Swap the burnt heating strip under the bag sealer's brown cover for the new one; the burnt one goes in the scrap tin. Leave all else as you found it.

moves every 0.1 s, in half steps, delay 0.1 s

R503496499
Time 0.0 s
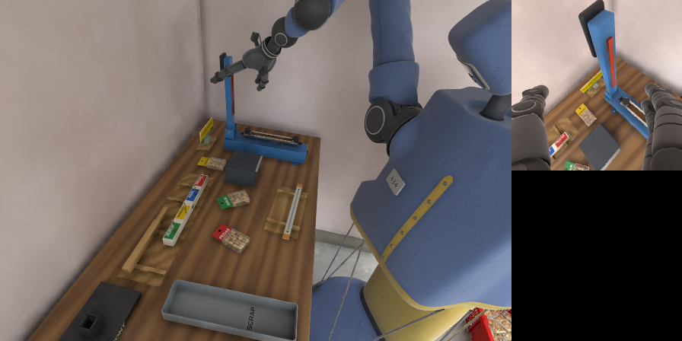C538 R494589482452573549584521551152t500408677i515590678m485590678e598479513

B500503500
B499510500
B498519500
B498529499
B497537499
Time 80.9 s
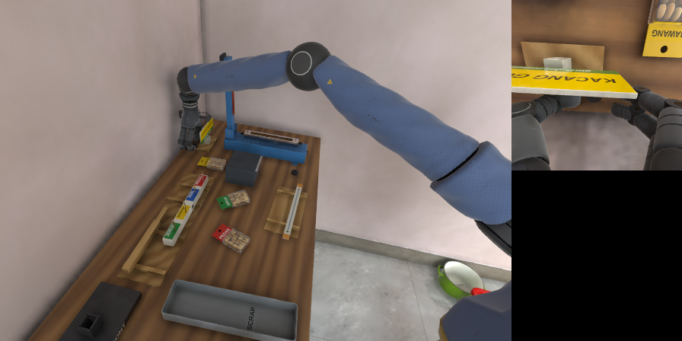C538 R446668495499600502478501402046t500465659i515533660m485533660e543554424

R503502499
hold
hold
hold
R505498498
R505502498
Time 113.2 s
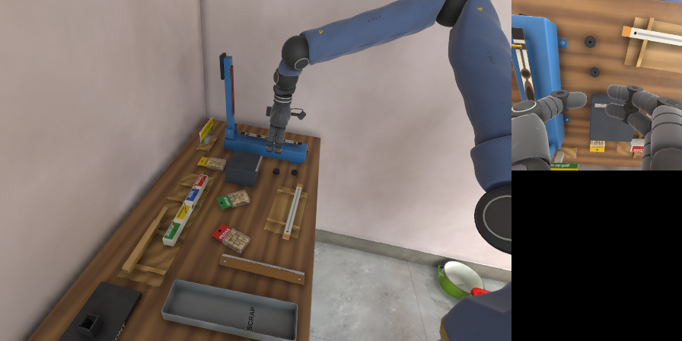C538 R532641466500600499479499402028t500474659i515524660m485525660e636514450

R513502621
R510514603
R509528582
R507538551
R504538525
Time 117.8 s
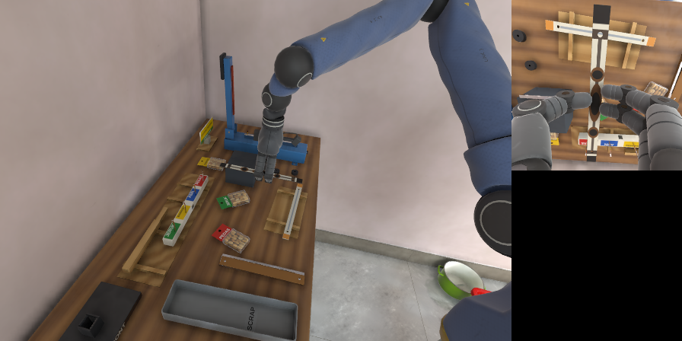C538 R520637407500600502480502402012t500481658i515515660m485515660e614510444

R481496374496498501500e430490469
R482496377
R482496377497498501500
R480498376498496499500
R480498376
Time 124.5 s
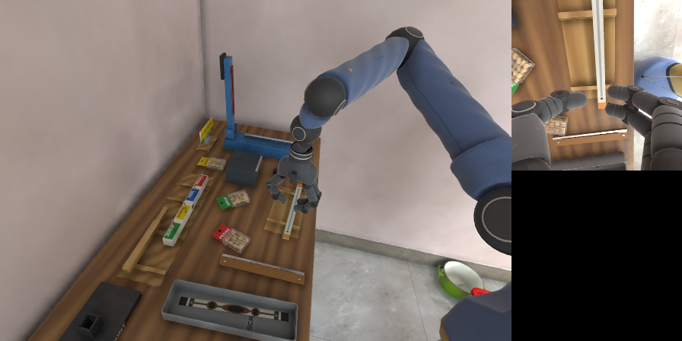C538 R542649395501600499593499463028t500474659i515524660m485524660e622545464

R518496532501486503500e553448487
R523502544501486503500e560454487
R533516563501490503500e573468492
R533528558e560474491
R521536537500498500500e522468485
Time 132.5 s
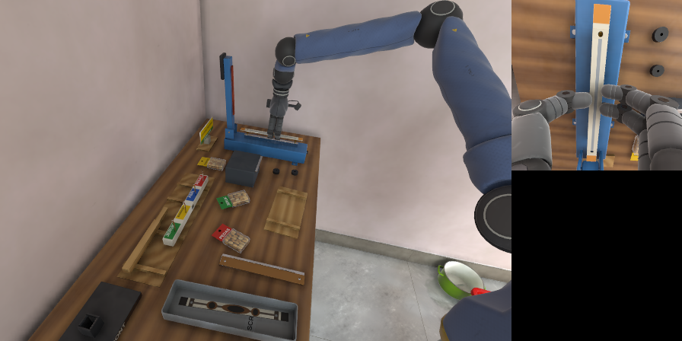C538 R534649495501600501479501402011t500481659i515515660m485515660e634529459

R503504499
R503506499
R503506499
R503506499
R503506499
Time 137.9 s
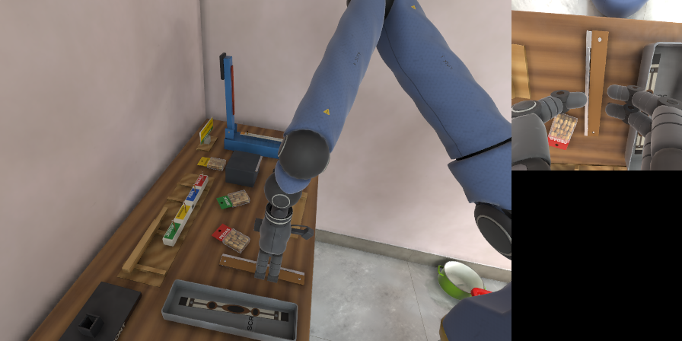C538 R524661349500600501479501402028t500474659i515524660m485525660e571515426

R503518497
R501510498
R503504499
R503500499
hold
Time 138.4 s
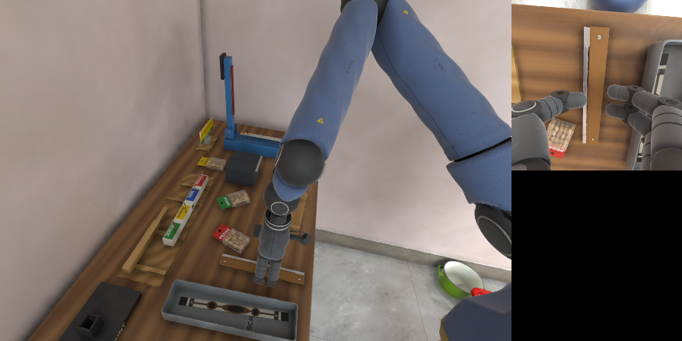C538 R524664349500600500479500402028t500474659i515524660m485525660e570516426

hold
R503498499
R503502499
R503506499
R502506501
R502504501
R503504499
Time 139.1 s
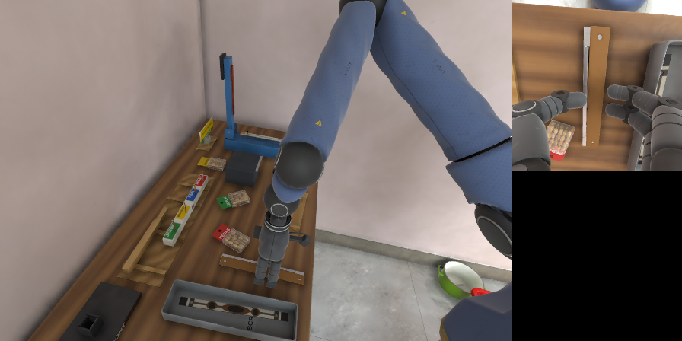C538 R524666349500600500479500402028t500474659i515524660m485525660e569517426

R503506499
R503508499
R503508499
R503506499
R503506499
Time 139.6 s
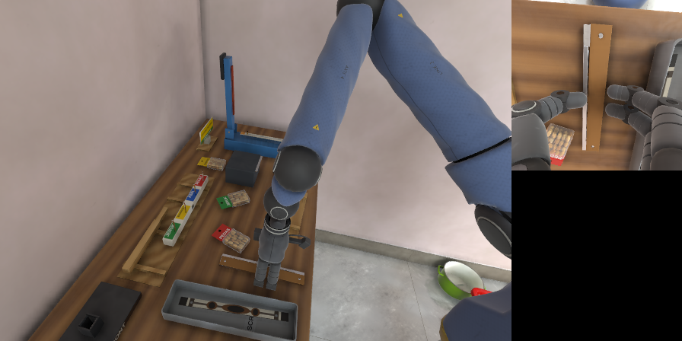C538 R524669349500600500479500402028t500474659i515524660m485525660e567519426

R503508499
R501508498
R501506498
R503496499
hold
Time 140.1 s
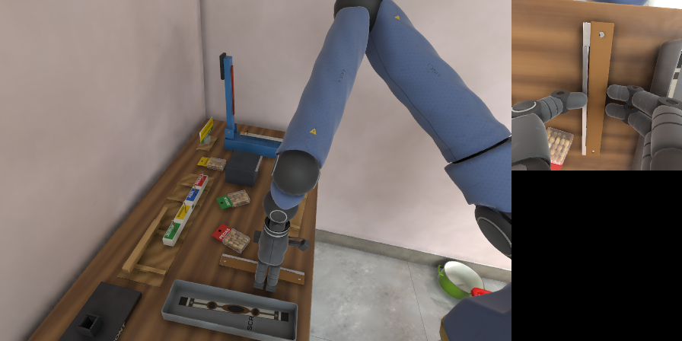C538 R524670349500600501479501402027t500475657i515524660m485525660e566519426

hold
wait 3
Rt500506500i500495500m500495500
hold
Rt500505500i500495500m500495500
Rt500499500i500499500m500498500
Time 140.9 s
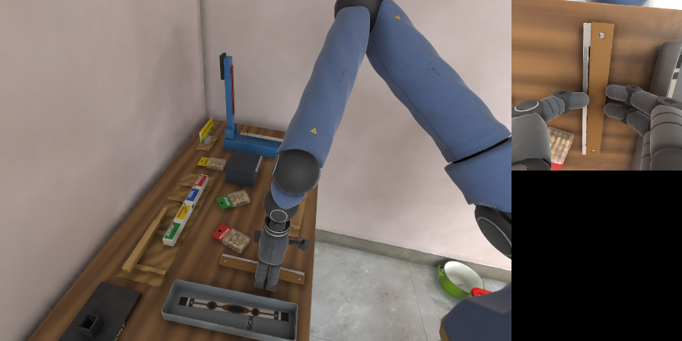C538 R524670349500600500479500402020t500478658i515521660m485521660e566519426

R501498498t500500499i500499499m500499499
Rt500501498i500498498m500498498
Rt500502499i500498499
Rt500503499m500498499
R503498497i500497499
R503500497
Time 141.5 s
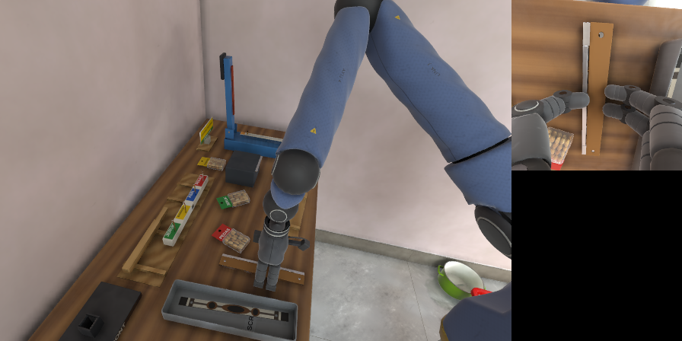C538 R524670349500600500479500402020t500478658i515520660m485520660e566519426

R501500498
hold
hold
hold
R503496499
R503492499
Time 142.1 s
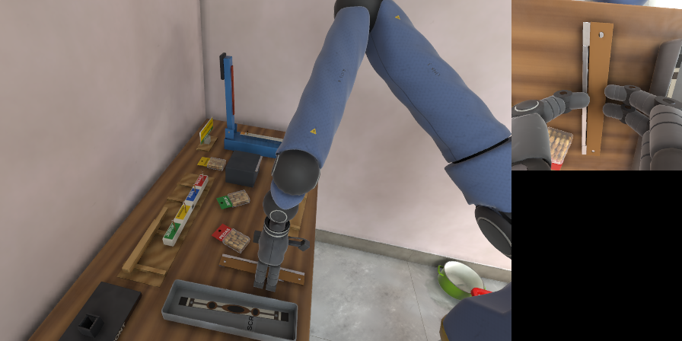C538 R524670349500600501479501402020t500478658i515520660m485520660e566519426

R503488499
R503480499
R503470499
R503462499
R503446499
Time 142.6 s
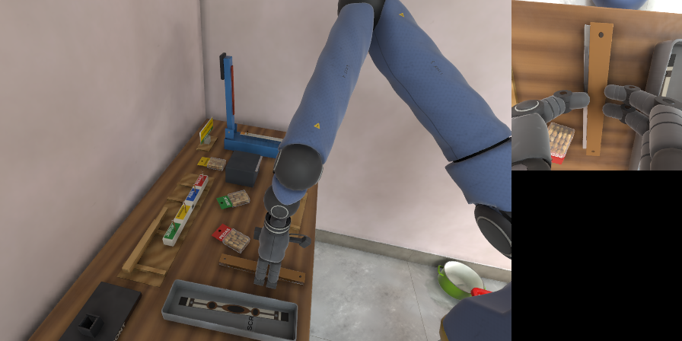C538 R524665349500600500479500402020t500478658i515520660m485520660e570517427

R504428501
R504410518
R504402542
R508426575
R508460603
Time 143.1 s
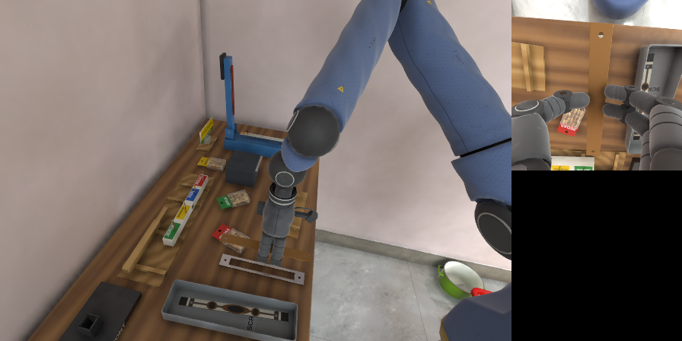C538 R524644356499600500479500402020t500478658i515520660m485520660e590511436

R508484615
R508496617
R509500613
R511498608e568516530
R510498610e568456492
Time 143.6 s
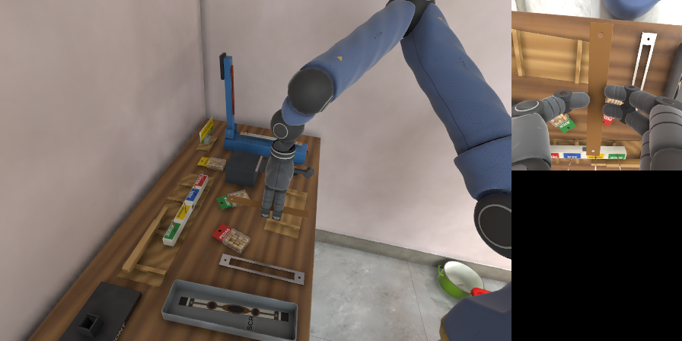C538 R526641387500600498479498402020t500478658i515520660m485520660e612523452

R509496618e567450485
R511496627e563482501
R511500631e558502510
R511498631i500498500e548502508
R512496629e537498504
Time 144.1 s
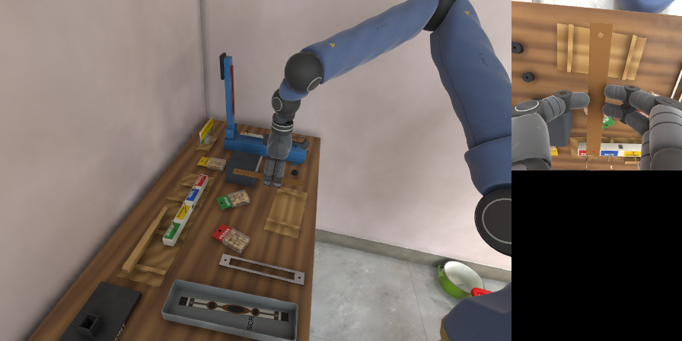C538 R529641421500600499479499402020t500478658i515520660m485520660e630517452

R511496627e527496501
R511498625e519498500
R512498629e511500500
R511498631e504502501
R511498627e495504502
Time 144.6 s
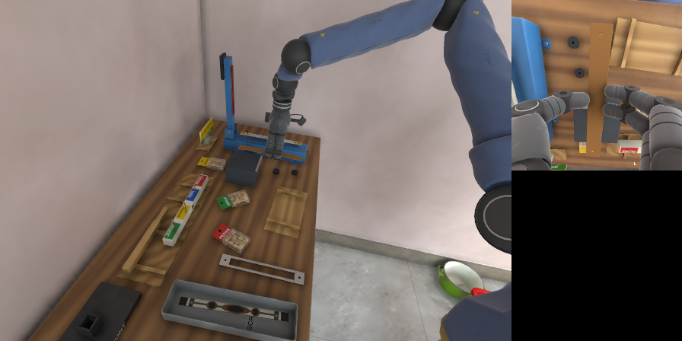C538 R531641452500600499479499402020t500478658i515520660m485520660e636516452

R511498620e488506504
R510504610e483512507
R508512586e480516508
R504518561
R503518533
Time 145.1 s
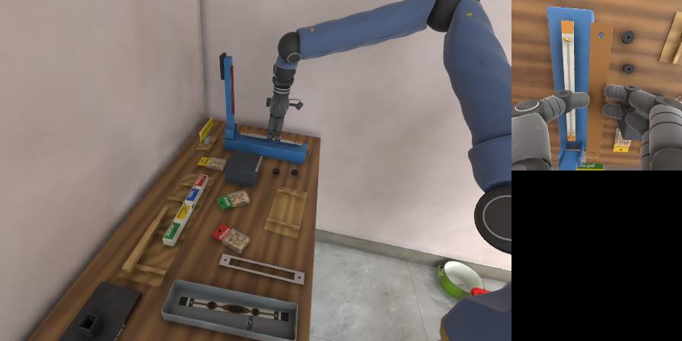C538 R533643485500600499479499402020t500478658i515520660m485520660e633518453

R504516512
R504508501
hold
R501496498502500501500
hold
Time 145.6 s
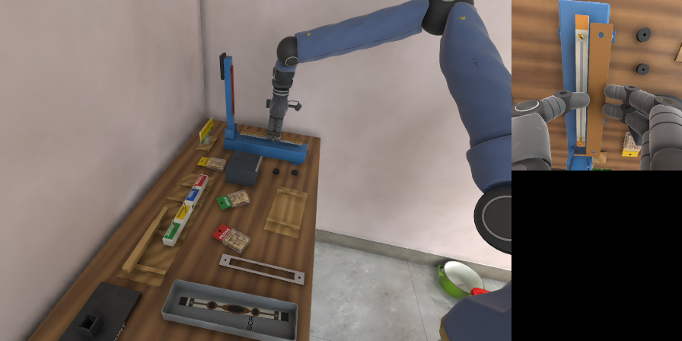C538 R533646488500600500479500402020t500478658i515520660m485520660e633519453

R503496503
R507498517
R509498529
R509500529
R507502524
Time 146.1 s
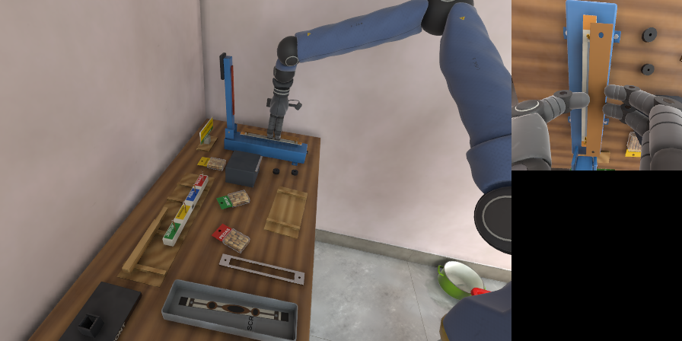C538 R534647493500600500479500402020t500478658i515520660m485520660e632520454

R504506512
R504506501
hold
hold
R503496499
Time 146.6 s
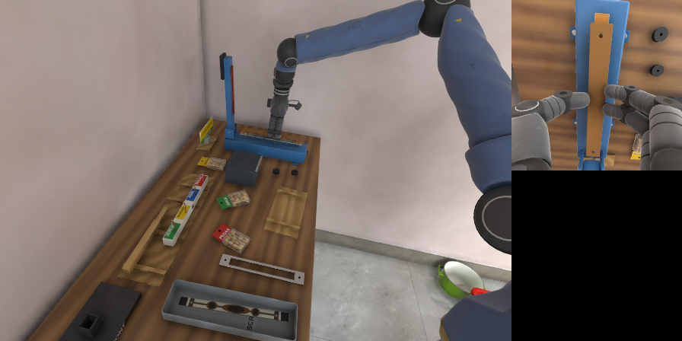C538 R535649495500600500479500402020t500478658i515520660m485520660e632521454

hold
R501498498500502500500
R501498498
R503500499
R503504499
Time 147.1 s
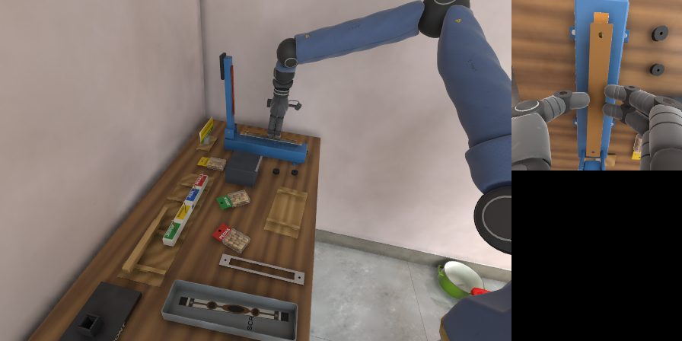C538 R534649495500600500478500402020t500478658i515520660m485520660e632521454

R503506499
R503508499
R503508499
R503508499
R501506498
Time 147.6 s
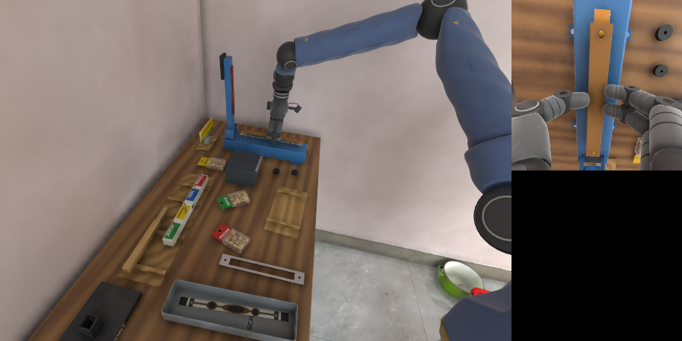C538 R535652495500600500478500402020t500478658i515520660m485520660e631523455

R501506498
R503508499
R503508499
R503508499i500497499m500497499
R503496499
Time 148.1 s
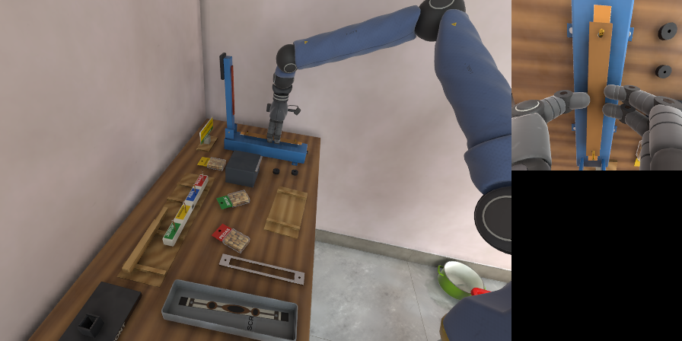C538 R535654495500600500478500402019t500478658i515520659m485520659e631524456

hold
hold
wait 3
Rt500501500i500499500m500499500
R503494499t500501500i500499500m500499500
Rt500498500i500501500m500501500
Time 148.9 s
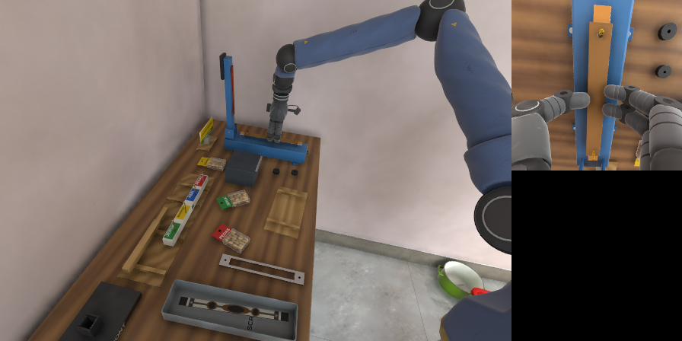C538 R535654495500600500478500402019t500479658i515520660m485520660e631524456

Rt500497500i500503500m500503500
R501494498t500495500i500504500m500505500
R501492498t500493500i500508500m500508500
R503490497t500489502i500511500m500511500
R503484497t500491501
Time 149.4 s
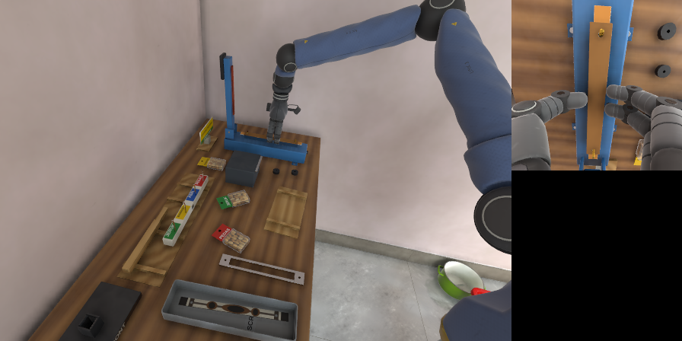C538 R534653495500600500478500402031t500472658i515526660m485526660e631523456

R503474499i500506500
R501464496
R500456477t500500499
R499456453
R496468420
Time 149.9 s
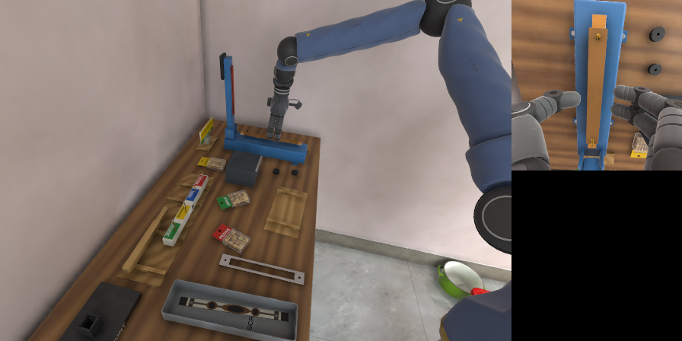C538 R534645492500600501478501402046t500465659i515533660m485533660e634518453

R494482392
R492490378
R491496376
R491498374
R492498372e488506504
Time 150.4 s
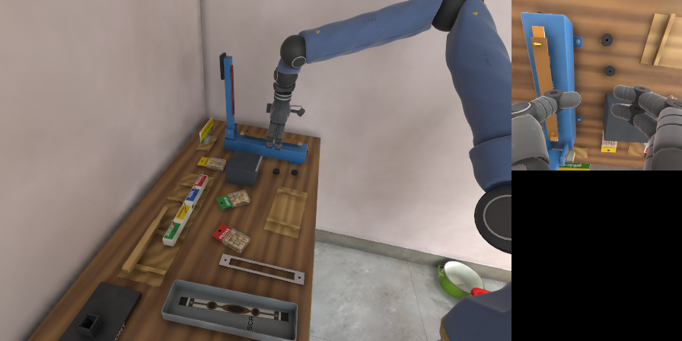C538 R532642461500600501478501402046t500465658i515533660m485533660e636517452

R492498372e482506504
R492498372e475512506
R491498374e468514506
R491498374e461514503
R491498374e453512501
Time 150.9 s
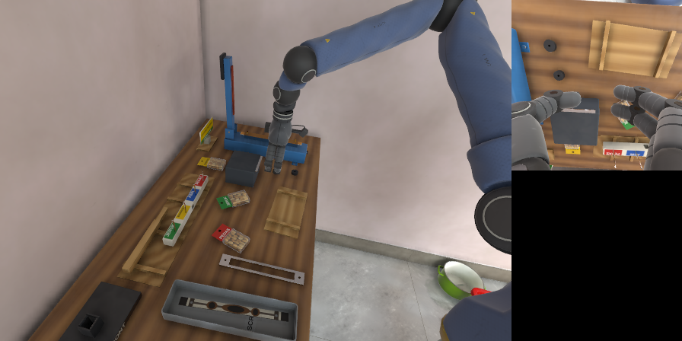C538 R529642427500600502478502402046t500465658i515534660m485533660e628517452

R491498374e446510498
R491498374e441504494
R490498371e433496485
R490498371496498501500e428488475
R492496372
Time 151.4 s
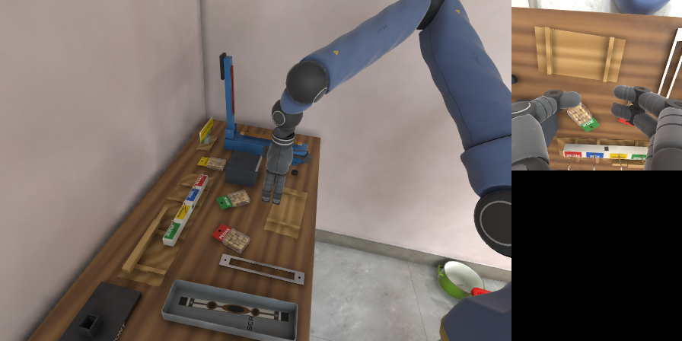C538 R527642392500600502478502402046t500465658i515534660m485533660e610514446

R492496372
R491500374
R490514378
R490532389
R494556421
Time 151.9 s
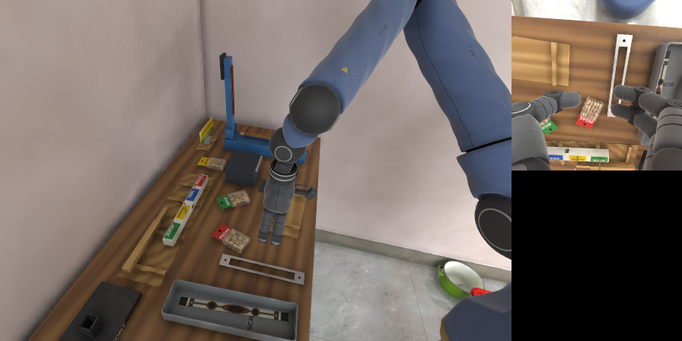C538 R524644359500600502479502402046t500465658i515534660m485533660e586505428

R497572454
R500566481
R502550494497500501500
R503536499
R503526499
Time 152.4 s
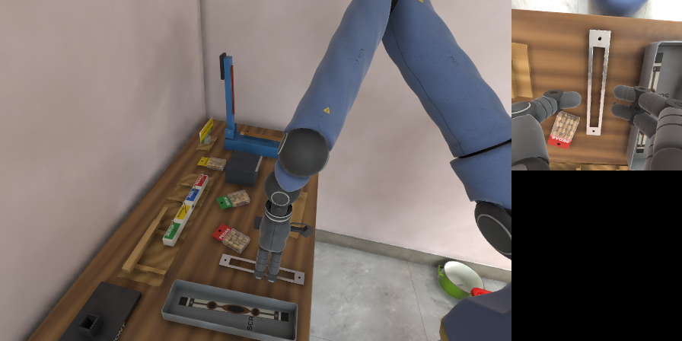C538 R524661350500600501479501402046t500465658i515534660m485533660e572511424

R501516498
R501510498
hold
hold
hold
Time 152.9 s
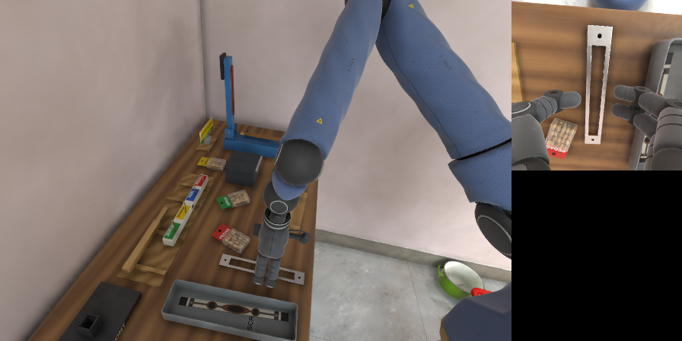C538 R523665350500600500479500402046t500465658i515534660m485533660e570512424

R504504499
R506510500
R504514499
R503516499
R503516499
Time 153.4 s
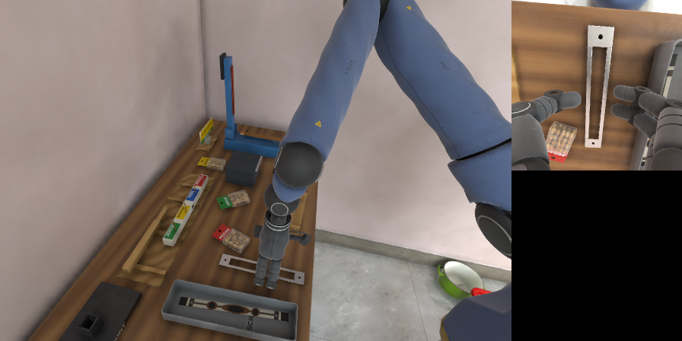C538 R524667350500600500479500402046t500465658i515534660m485533660e569514424

R503512499
R501506498
R501502498
R503500499
hold
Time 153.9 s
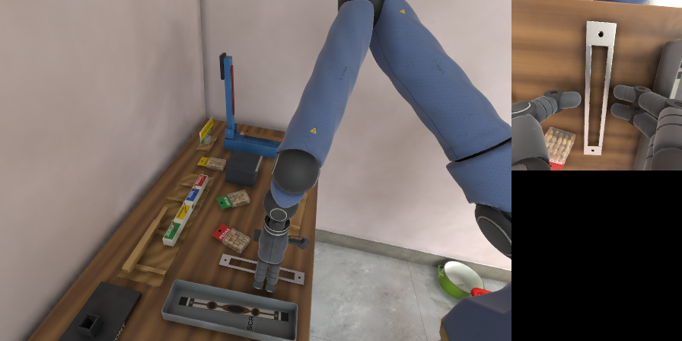C538 R524671350500600500479500402046t500465658i515534660m485533660e567516423

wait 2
Rt500503500i500495500m500495500
hold
Rt500506500i500495500m500495500
Rt500505500i500495500m500495500
Rt500504500i500495500m500495500
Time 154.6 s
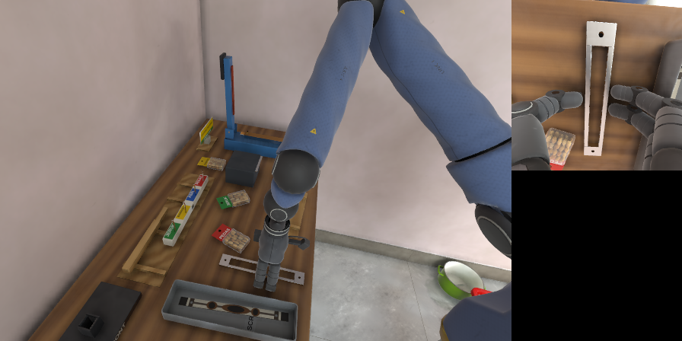C538 R524671350500600500479500402036t500470658i515529660m485528660e567516424

Rt500503500i500495500m500495500
Rt500503500i500495500m500495500
Rt500503500i500495500m500495500
Rt500500499i500499499m500499499
Rt500505496i500496497m500495497
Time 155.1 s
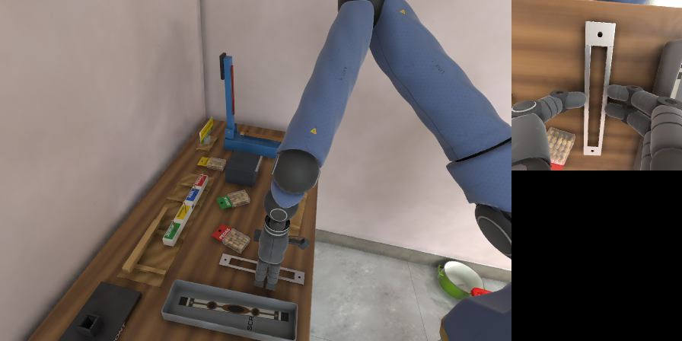C538 R524671350500600500479500402028t500472659i515523661m485523661e567516424

Rt500510495i500492496m500492496
Rt500512494m500491496
Rt500513494i500490496m500490496
Rm500489496
Rt500513494
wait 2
R503494499
R503492499
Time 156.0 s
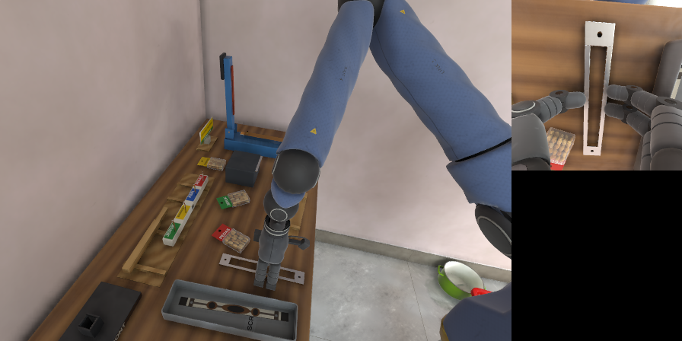C538 R524671350500600500479500402028t500472659i515523660m485523660e567515424

R503486499
R501478498
R501470498
R503462499
R503446497
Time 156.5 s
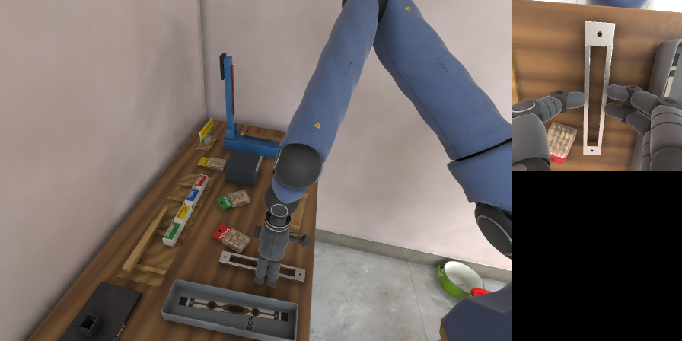C538 R524667350500600500479500402028t500472659i515523660m485523660e570513424

R502428501
R503408516
R506402538
R508424573
R510456605
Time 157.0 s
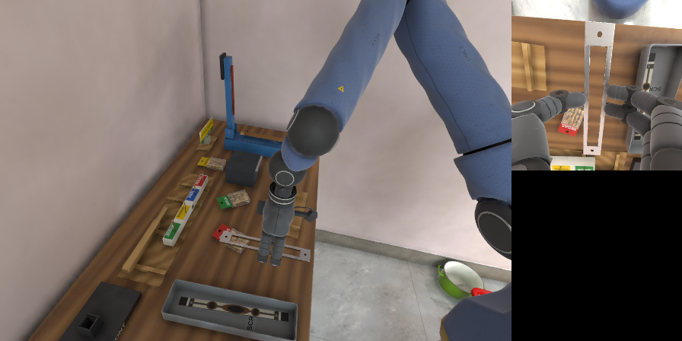C538 R525644357499600500479500402028t500472659i515523660m485523660e592507433

R508482622
R509494626
R511498627e575536547
R511498625
R511496627504500499500
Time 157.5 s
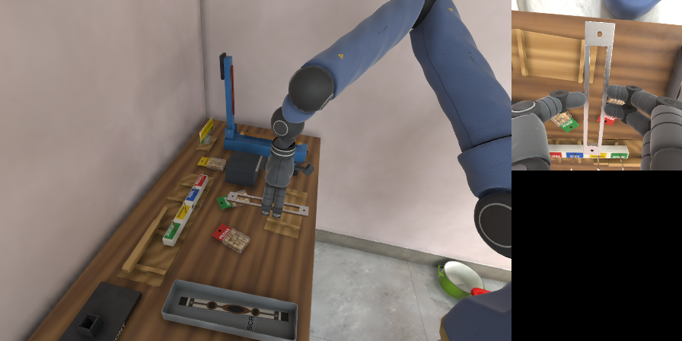C538 R526641390500600499479498402028t500472659i515523660m485523660e615518449

R512498627e560516521
R512498627e555504513
R511498627e547498506
R510498629
R512498629
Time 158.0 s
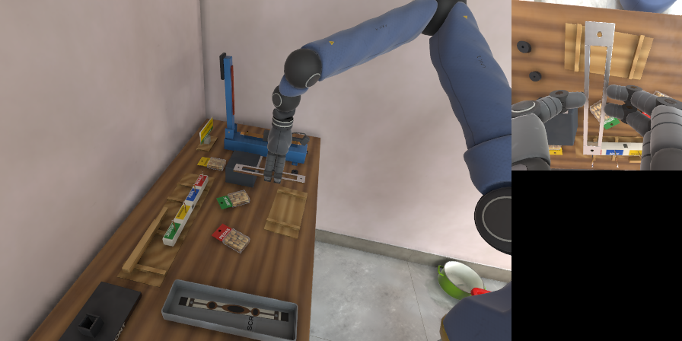C538 R529641425500600499480499402028t500472659i515523660m485523660e632520453

R512498627
R512496629
R512496629
R511496627e497496497
R511498620e488498498
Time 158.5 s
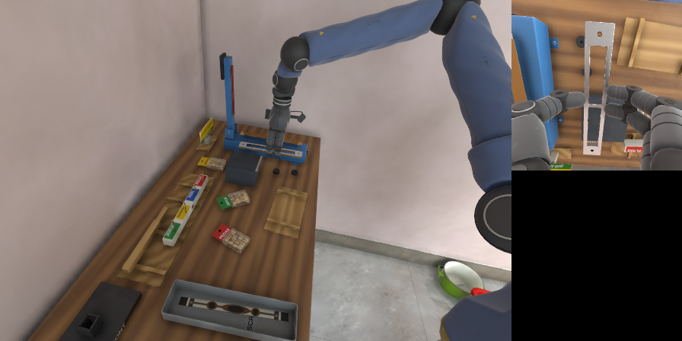C538 R531641457500600499479499402028t500472659i515523660m485523660e637519453

R510500611
R508504592
R507508570
R505510546
R505512523
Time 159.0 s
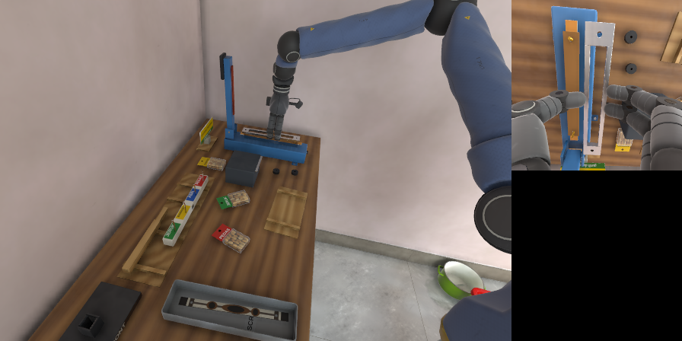C538 R533643486500600499479499402028t500472659i515523660m485523660e634520454

R504506508
hold
R503496499
hold
hold
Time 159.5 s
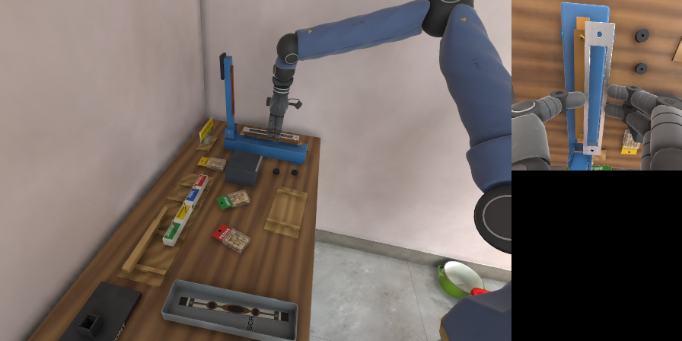C538 R533644488500600500479500402028t500472659i515523660m485523660e634521454

R505496510
R508498524
R509500529
R508504526
R505506515
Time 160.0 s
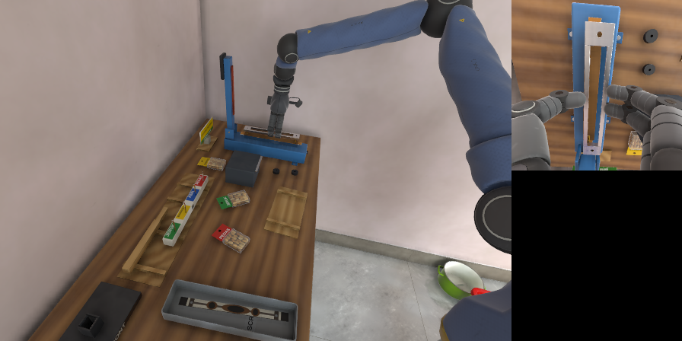C538 R534646494500600500479500402028t500472659i515523660m485523660e633522455

R503508503
hold
hold
hold
R503498499
R503500499
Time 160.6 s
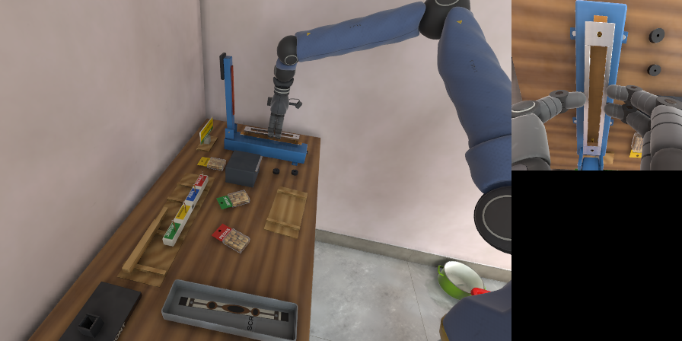C538 R535647495500600500479500402028t500472659i515523660m485523660e633522455

R501502498500502500500
R501504496t500514493i500491497m500489495
R503506497
R503506499
R503506499
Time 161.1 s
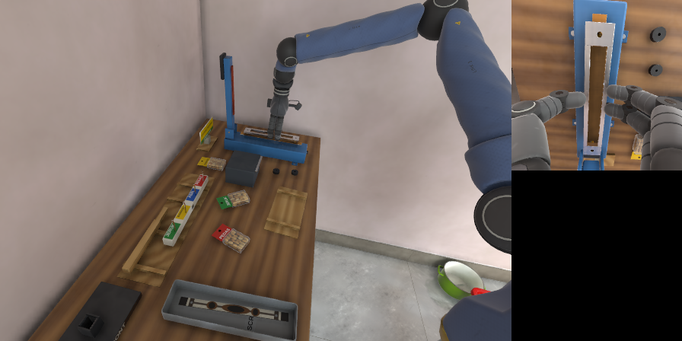C538 R535649495500600500478500402028t500473659i515523660m485523661e633524456

R503506499
R501506498
R501506498
R503506499
R503506497
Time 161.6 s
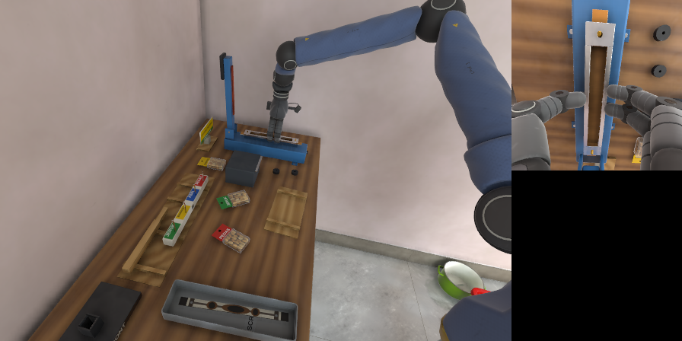C538 R534652495500600500479500402028t500473659i515523661m485523661e632525457

R503496499
R503496499
hold
hold
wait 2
Rt500507497i500495498m500494497
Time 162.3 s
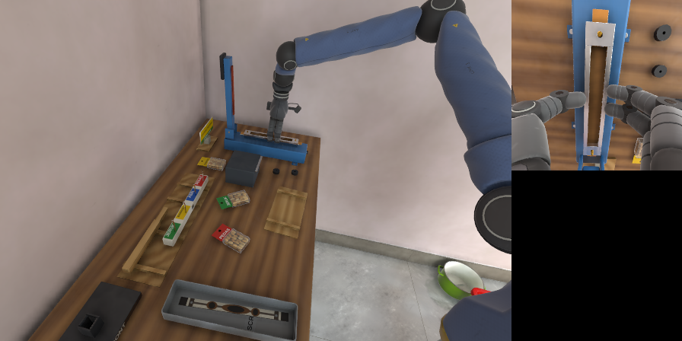C538 R534652495500600500478500402028t500473659i515523661m485523661e632525457

R503494499t500500499i500499500m500499500
Rt500498500i500502500m500502500
R503492497t500497500i500503500m500503500
R503488497t500496500i500506500m500506500
R501482498t500498500
